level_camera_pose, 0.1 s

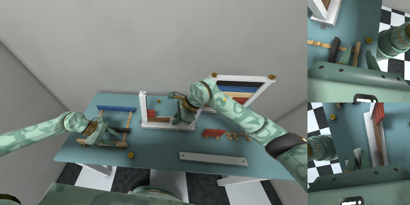R 100 431 272, -34 94 2, 7 0 100, 13. L -205 527 222, 64 77 -4, -7 0 -100, 44. Base. Camera 625, 0 74 68, 100 0 0
R525608318466594502507500600013 L449632305564577496493500400044 B500500500

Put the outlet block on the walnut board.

R517607328466594503507500600000 L449632305564577495493500400044
